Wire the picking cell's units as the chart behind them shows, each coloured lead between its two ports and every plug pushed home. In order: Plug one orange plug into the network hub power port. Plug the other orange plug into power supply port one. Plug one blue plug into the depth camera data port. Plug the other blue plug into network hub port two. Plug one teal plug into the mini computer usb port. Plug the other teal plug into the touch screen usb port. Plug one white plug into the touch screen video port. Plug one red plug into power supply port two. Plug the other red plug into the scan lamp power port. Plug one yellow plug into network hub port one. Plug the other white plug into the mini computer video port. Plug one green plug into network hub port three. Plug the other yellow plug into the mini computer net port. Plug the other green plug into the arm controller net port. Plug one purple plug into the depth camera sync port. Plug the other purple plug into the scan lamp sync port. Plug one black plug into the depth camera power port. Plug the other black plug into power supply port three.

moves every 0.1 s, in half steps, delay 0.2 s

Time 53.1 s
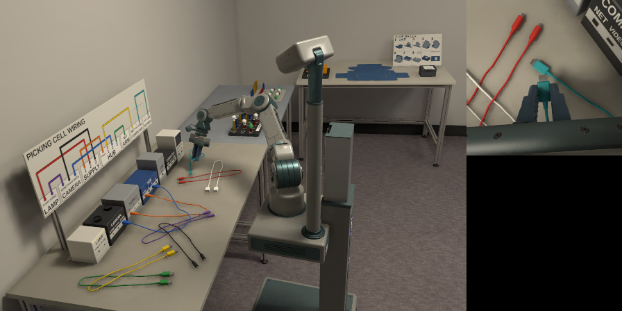C527 R433737712465589472437500578015e528659687

R479502530501570501500
R476508527501568501500
R473512524501568501500
R464518519500560500500
R452526518500546500500
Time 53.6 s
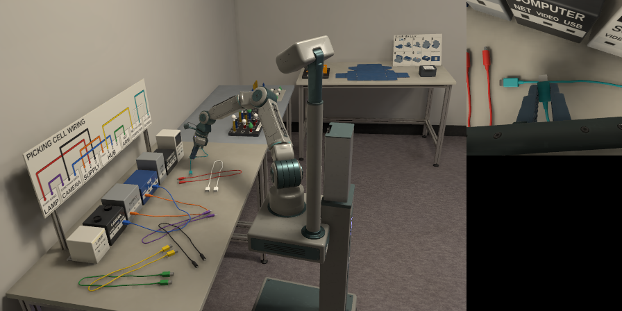C527 R428739720455589498495500600015e522649679

R447528517501528499500
R453518514
R466506508
hold
hold
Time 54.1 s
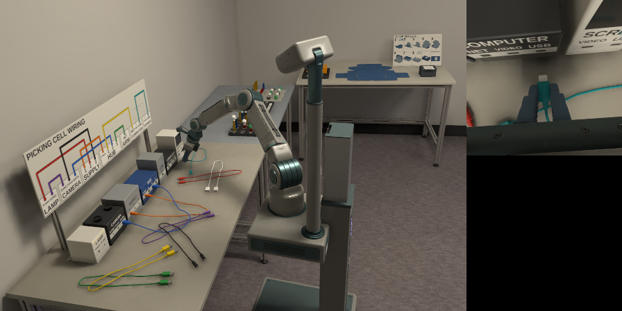C527 R417744724457589511524500597015e509651676

hold
hold
R490498502499502499500
R482496502
R478496504
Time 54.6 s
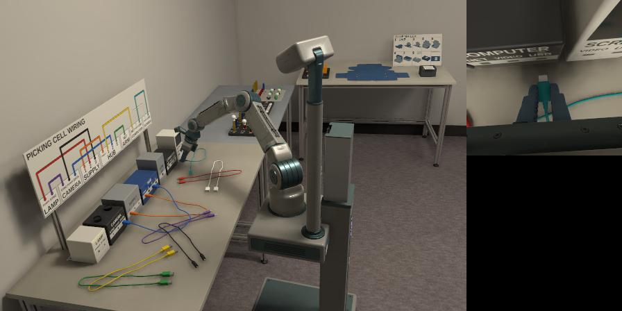C527 R415744724456589511524500597015e508652676

R480498504
R485500505
R489502503
R492500503
R490498502
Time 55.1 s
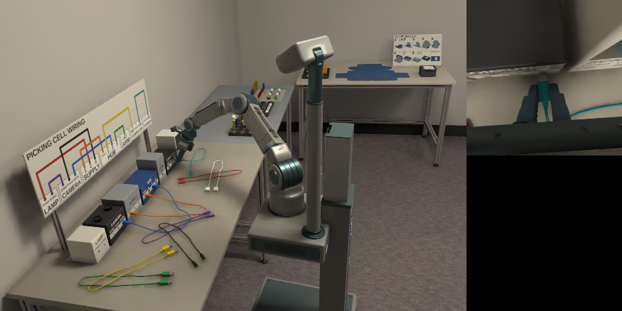C527 R410744725457590511525501597015e503655676

R487498502500500500500
R483498504
R479498505
R476498506
R478498504
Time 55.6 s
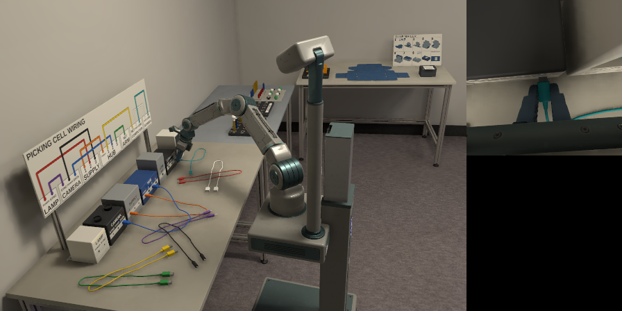C527 R409744726458590510525501597015e501657676

R485498502
hold
hold
R492498500
R500500500
R501500499
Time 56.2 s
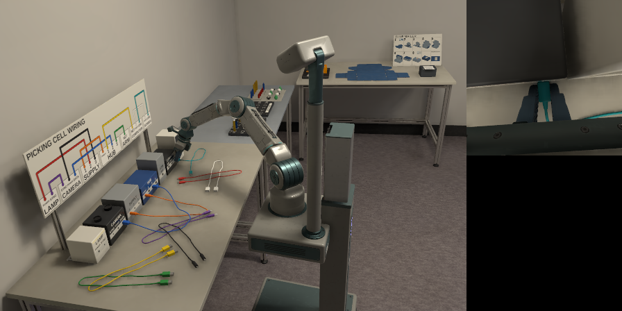C527 R407744726459591510525501597015e500658676

hold
R501498499
hold
R501498499500500500514
hold
hold
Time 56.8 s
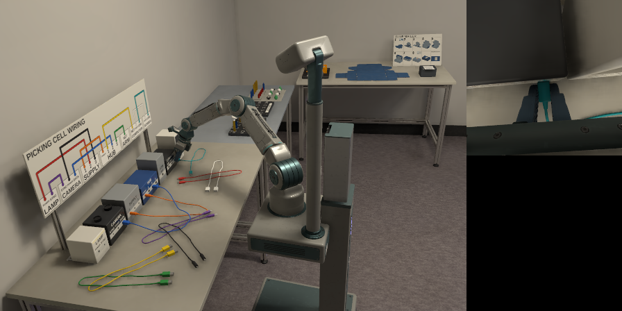C527 R407744726458590511525500597015e501657676

R500502500
R501498499
R513476498
R529452494500498500500
R554436487500494500500
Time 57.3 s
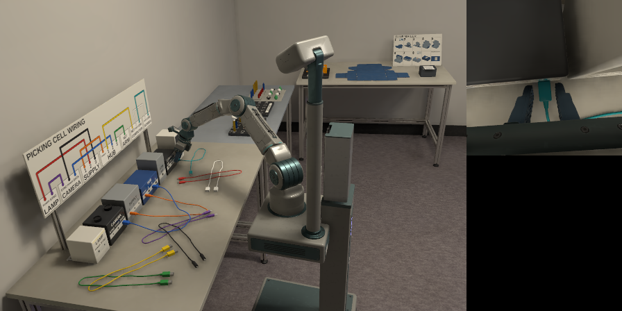C527 R408744726458590511525500597029e501657676

R568436480500486500500e575450494
R563454481497464500500e577480515
R547476483499440499500e563514535
R534490482499428499500
R531494480499426499500
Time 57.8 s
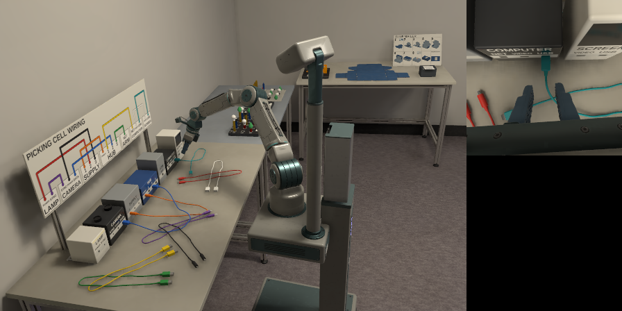C527 R421730722456590505513500599029e516647674

R528498477499428501500
R523504475499428501500
R514510472499428499500
R501516472499428499500
R493520475499428499500
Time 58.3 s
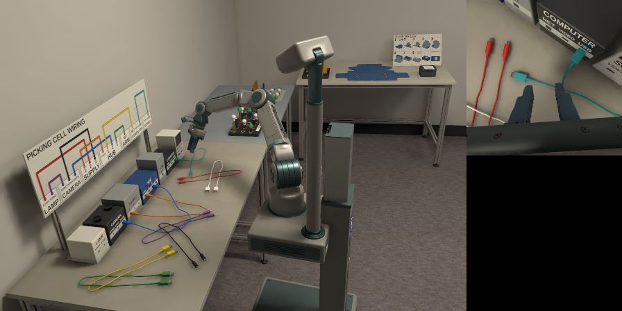C527 R429728717462590477449500586029e524656684

R493522478500428500500
R492522479499428501500
R492526482499428499500
R494530486499432499500
R496532486500438500500
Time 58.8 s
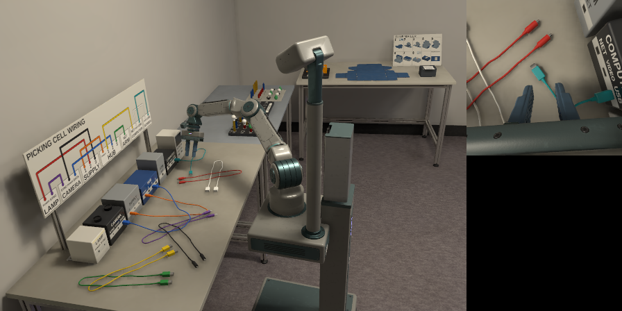C527 R428733710484589458407500536029e511670688

R500534492500456500500
R498534496500474500500
R499524499
hold
hold
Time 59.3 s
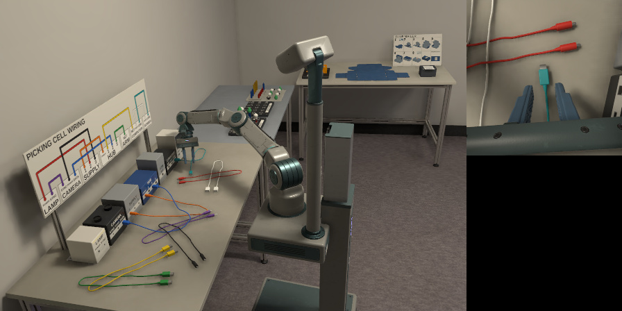C527 R427742708505589455401500489029e497682686

hold
R502520483
R504538466e525498514
R502544470
R500540484
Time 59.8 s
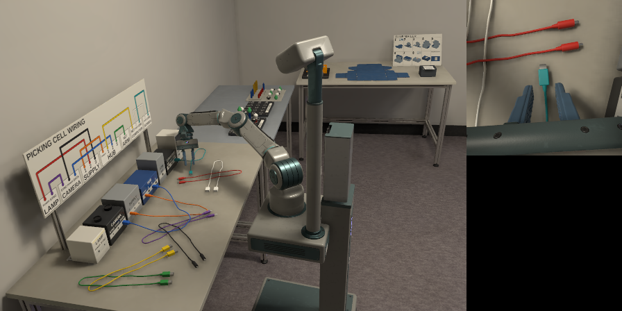C527 R427745705505589455401500489029e500681687

R501524493
R501508499
hold
hold
R500500500501500499470
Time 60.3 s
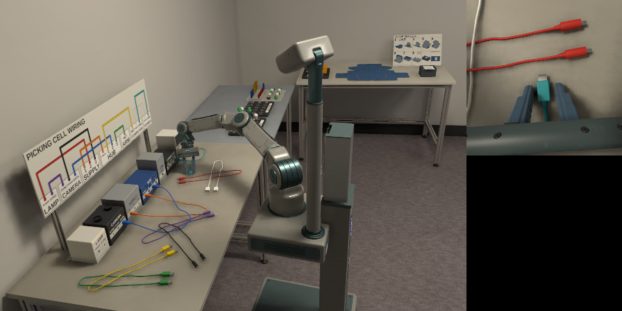C527 R428752702505589455401500489030e501682688

hold
hold
hold
R500486500500502500500
R500462500500504500500
R502434504500520500500
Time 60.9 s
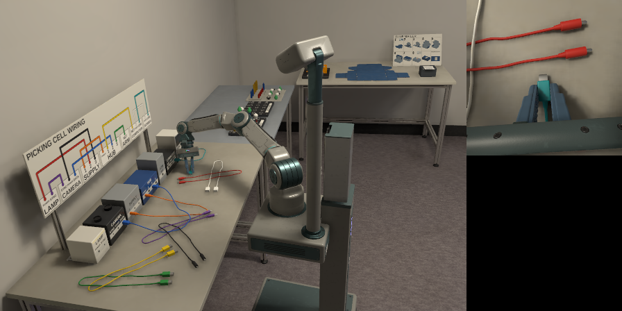C527 R428752702505589455401500489015e501682688

R502414510499544501500
R509416526499562501500
R520434547500568500500
R526460561500570500500
R531480568499570501500e566472507
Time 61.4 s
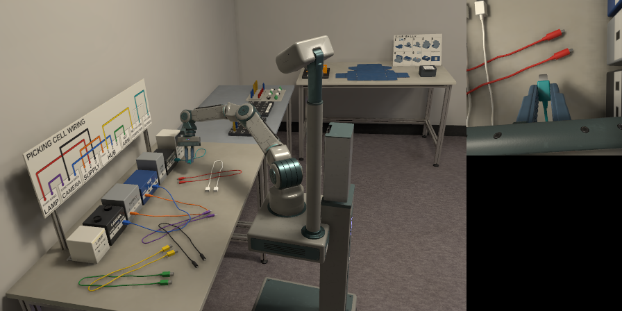C527 R428735705492589456402500517015e509671687

R532494569500570503500e566478507
R533500572501570501500
R531502570501570501500
R531502573500570500500
R524508575500570500500
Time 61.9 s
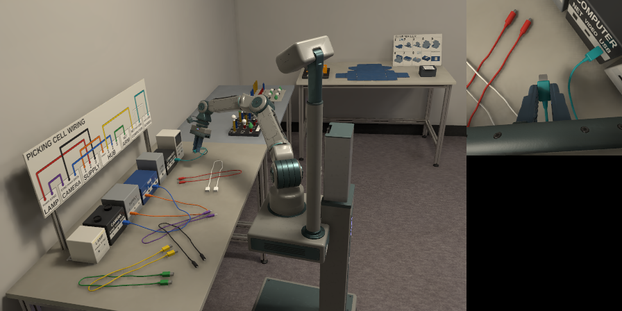C527 R436730722467589469432500573015e525663688

R510516579503570500500
R483528573503570500500
R451540561503570500500
R426548544501560501500
R415548529501542501500
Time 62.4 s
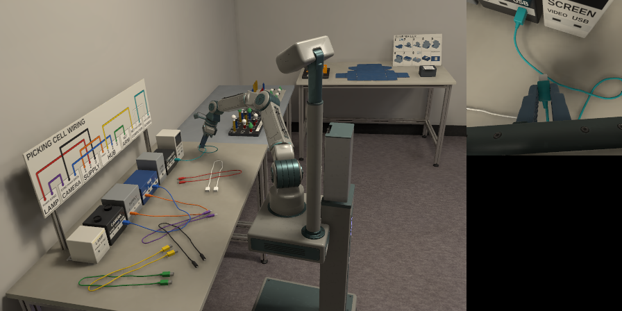C527 R440734742455589495490501600015e528659687

R423538520503524500500
R440520513
R465506506
R487502502
R497500500
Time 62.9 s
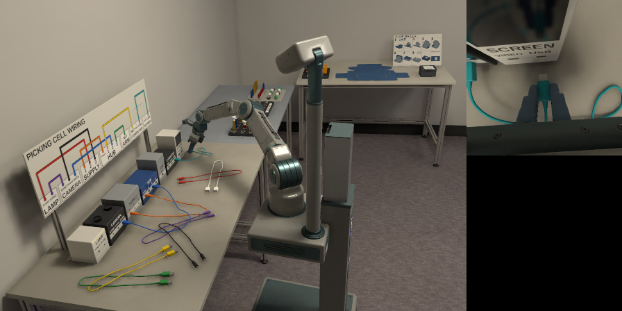C527 R421744750456589511524500597015e509667686

hold
hold
hold
R490498502497500500500
R482498502494500500500
R482500502
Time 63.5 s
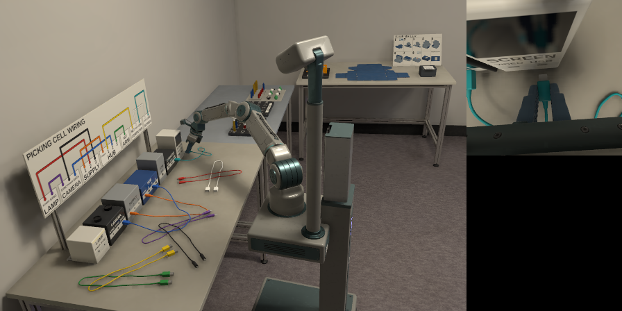C527 R420744751456589511524500597015e507669686

R487498502
R492498503
R490500502
R486498504
R483500504
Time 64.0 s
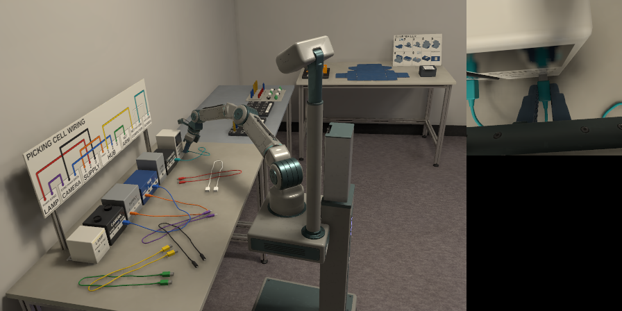C527 R416744751456589509524502597015e503674686

R478500504
R475500504
R476500503
hold
hold
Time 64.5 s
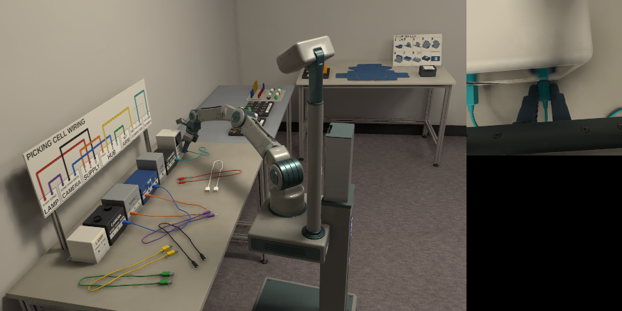C527 R414744752457590508524503597015e500677686

R492500500
R501500499
hold
R500500497
R501500499
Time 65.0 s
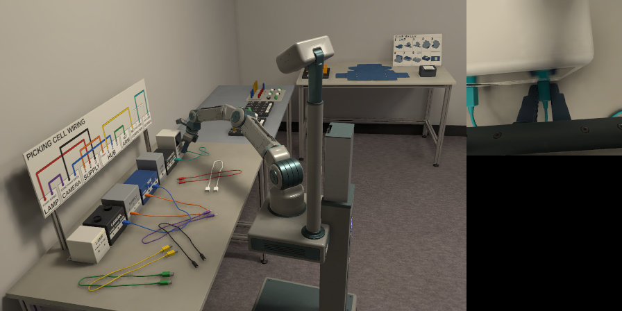C527 R414744752456590509524502597015e501675686

hold
R500500497499500501510
hold
hold
R503498503
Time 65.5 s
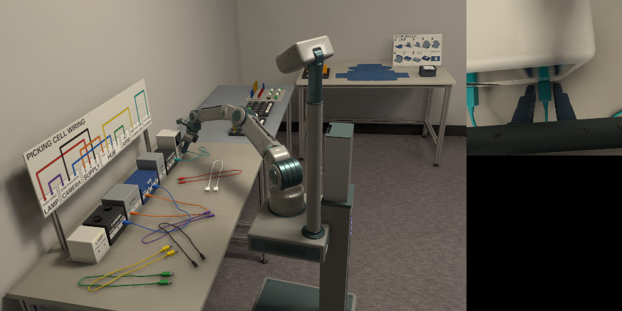C527 R414744751456589509524502597025e502675686

R504494501
R515474495
R523452480500498500500
R532438446500490500500e554420484
R533444409501482499500e565406475
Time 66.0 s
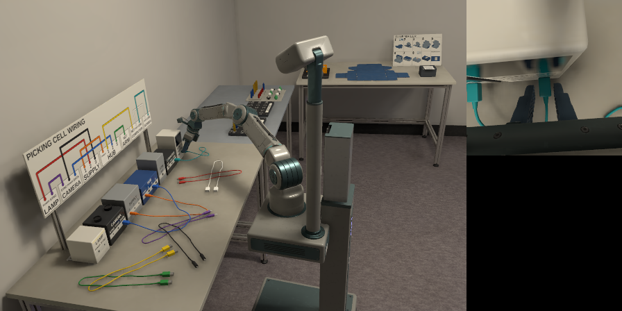C527 R417739750455589509524502597025e505669685

R529458384501474499500e563408465
R521474368500468500500
R516484362500464500500
R517484363501464499500
R518484366500468500500
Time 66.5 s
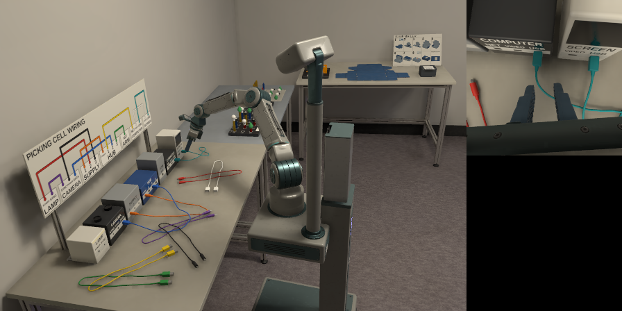C527 R423729724454589501504501600025e518650678

R514486376500472500500
R511490403499482499500
R507492432499490499500
R505496464
hold
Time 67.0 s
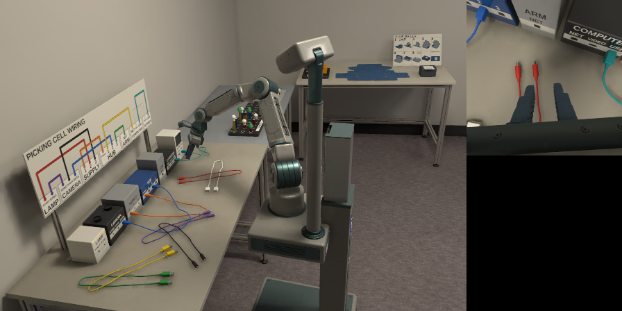C527 R427725693456589492481500598025e527637668

hold
hold
R487522497
R474548493
R466568494
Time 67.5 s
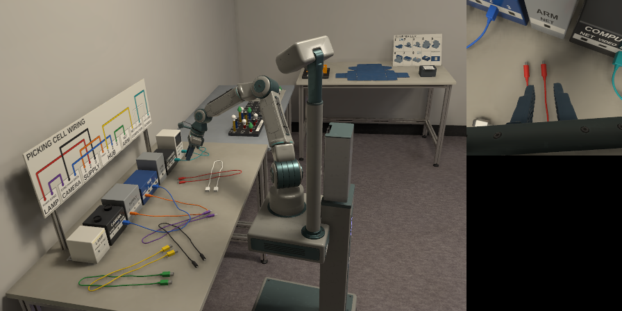C527 R427727690456589491480500598025e526636667

R464574492
R464578492
R464576492
R476564494501502501500
R490546496
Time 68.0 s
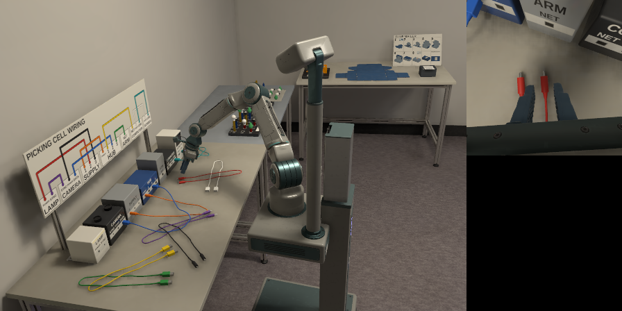C527 R417746688456589490480501598025e514645673

R499524499
hold
hold
R504504501
R506504502
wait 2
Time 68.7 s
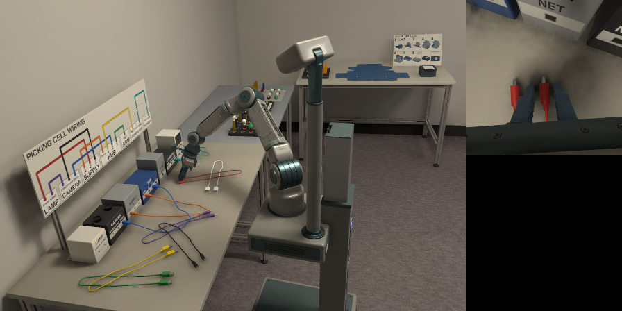C527 R416752688455589491481500598025e512648674

R504488501
R506472502
R511462502
R521464503
R526470504
R524474506e530488500
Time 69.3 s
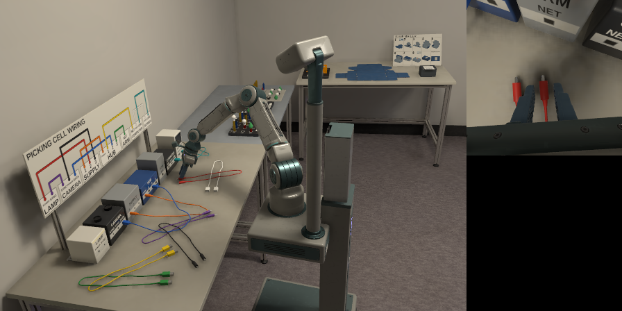C527 R418746689455589491481500598025e515644672

R516484503
hold
R499500499
hold
hold
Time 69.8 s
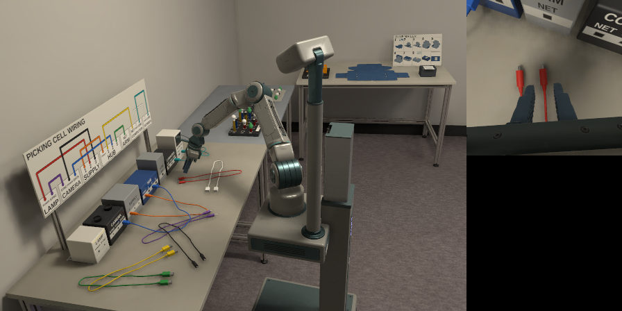C527 R422742689455589491481500598025e520642672

hold
R484520497
R470540492
R471548493499500499500
R484540497
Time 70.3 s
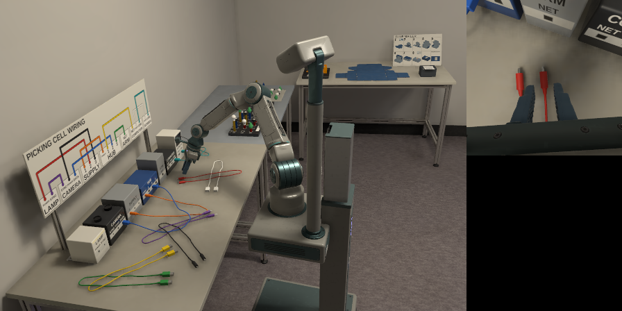C527 R420745689455589491480500598025e518643672

R496524499
hold
R500500500
hold
R500500500500500500474
hold
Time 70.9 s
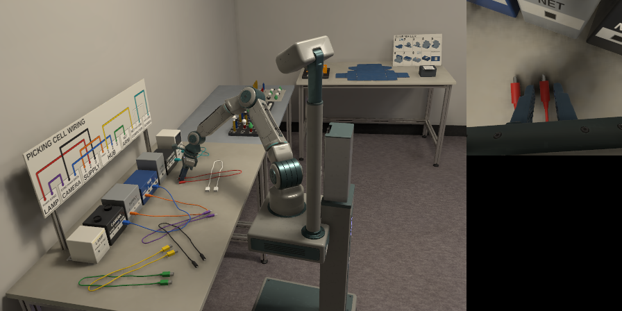C527 R417752688456589491480501598025e512648675

hold
hold
R500496500
R501474499500498500500
R502448494500494500500
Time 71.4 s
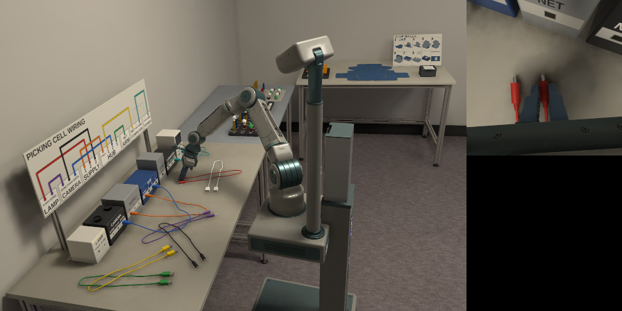C527 R417751688456589491480501598011e512648675

R512428471500480500500
R525426445500466500500
R536446417500456500500
R545472398499450499500
R553488392499444499500
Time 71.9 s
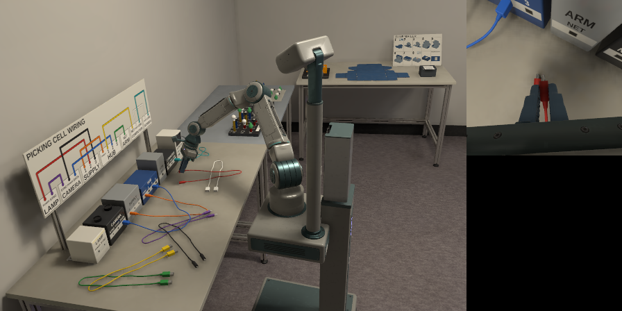C527 R422736677459589482459500591011e521641671

R560492393499440499500
R569494398497438500500
R577496405497436500500e541508517
R587502417499436499500e542512519
R598506429499436499500
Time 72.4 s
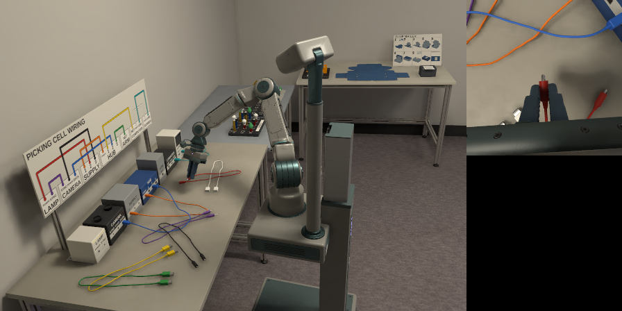C527 R438733650474589463418500558011e532639672

R607510443499438499500
R614514456499440499500
R615522463499444499500
R609532468499448499500
R581554478499456499500
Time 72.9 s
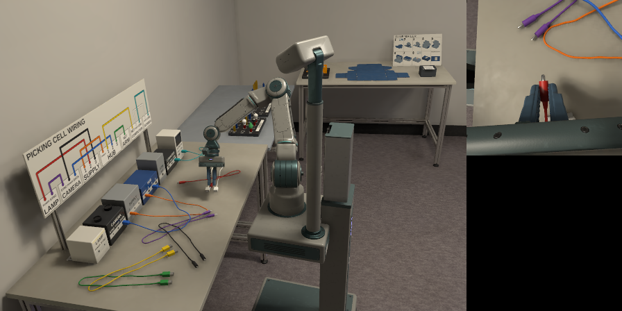C527 R463736637495589455401500511011e542641674

R550572489499466499500
R522564496500480497500
R507540498501492499500
R501518499501498501500
R500506500
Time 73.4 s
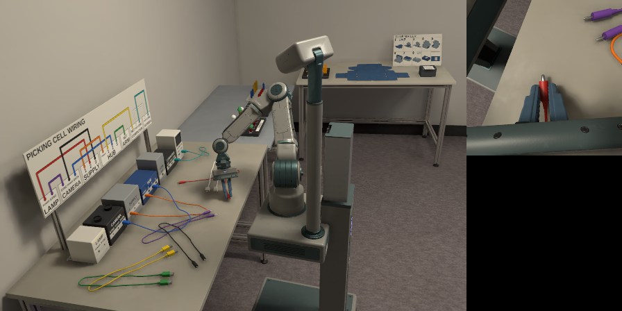C527 R479750633509589455402501481011e544648680

hold
hold
R500500500500500500521
hold
hold
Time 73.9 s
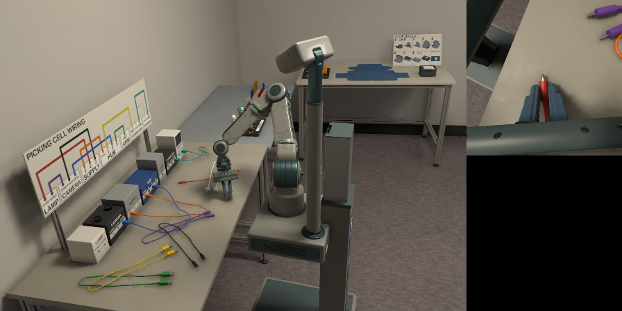C527 R479751633509589455402500481029e543649681

hold
R500496500
R500470500
R495444506500502500500
R475430528500510500500
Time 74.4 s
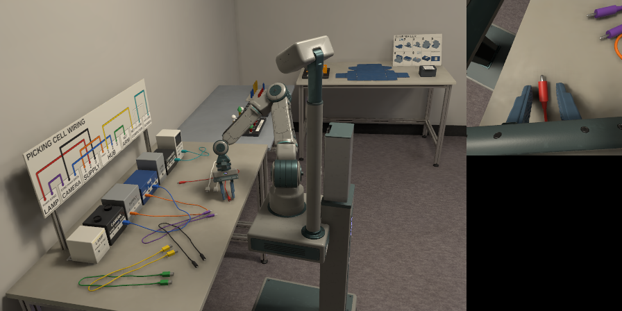C527 R479749633509589455402500480032e544648680

R451434555500518500500
R431458581500522500500
R419486594500526500500
R415506599500524500500e455540532
R422514591500520500500e454544534
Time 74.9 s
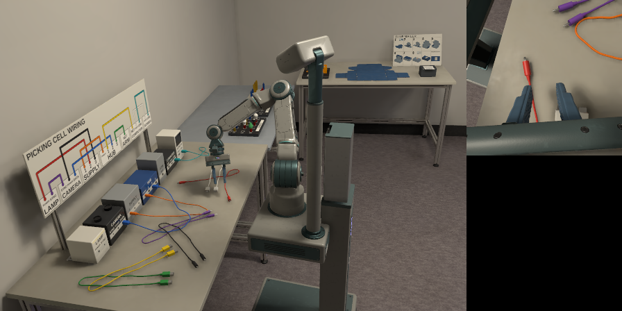C527 R468736646503589455400500494032e546645678

R446528564500514500500
R471538536
R488528513503502500500
hold
hold
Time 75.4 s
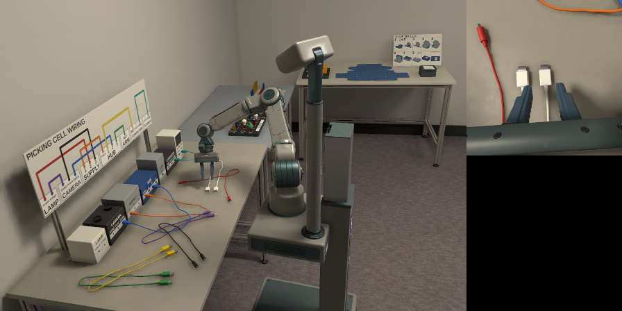C527 R453742663497589454400500507032e536655685

hold
R498518482499500501497
R495536463
R495544466
R498538482
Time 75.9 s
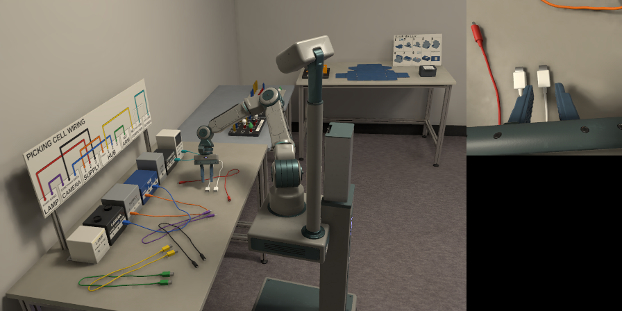C527 R453745660497589454400500507029e535656686

R500524494
hold
hold
R500500500500500500470
hold
hold
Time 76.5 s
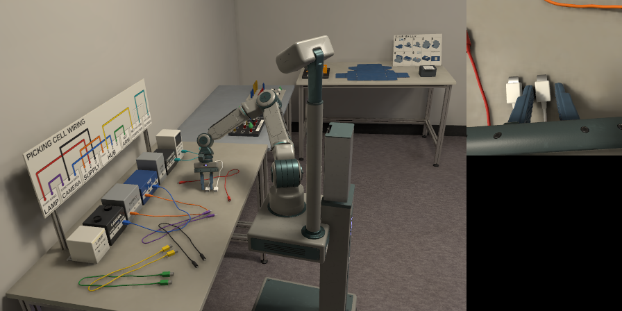C527 R452751657497589454400500507029e532658687

hold
R500496500
R500474500500502500500
R499446501500508500500
R497416516500524500500
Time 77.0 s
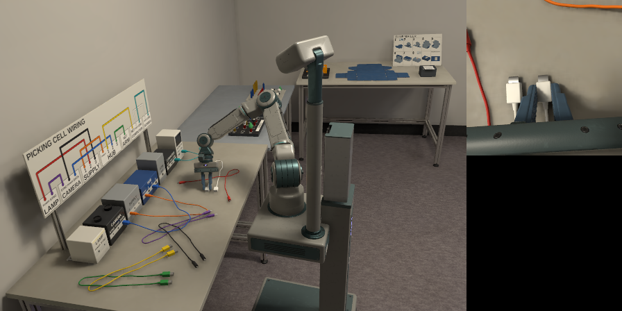C527 R452751657497589454400500507018e533657686

R494402537500540500500
R489422576500552500500
R485454610500560500500e535486488
R484482630499568501500
R485496634501572501500
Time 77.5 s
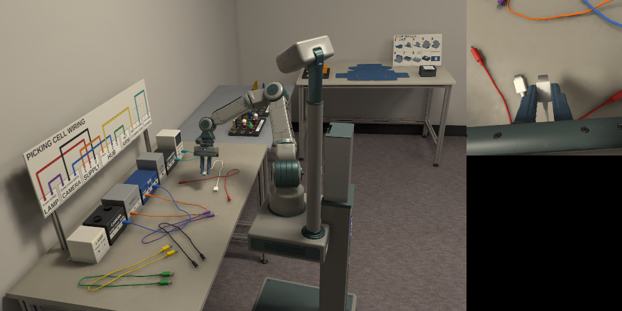C527 R450731668483589458407500538018e542647679

R485500631501572501500
R485502631503572500500
R488502634501572499500
R485502634501572501500
R475510633501572501500
